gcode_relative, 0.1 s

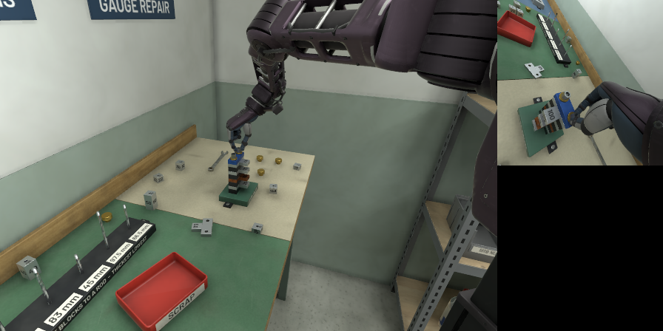R 227 -642 999, 0 0 -100, 100 3 0, 1, tips 14 30 104, 13 49 105, 5 37 53, -9 36 47, -18 35 43. Base. Camera 380 101 1344, -21 -86 -47, -97 23 2

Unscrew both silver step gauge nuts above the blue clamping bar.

G91 G1 X0.0 Y0.0 Z0.0 A0.0 B0.0 C0.0 S0.0
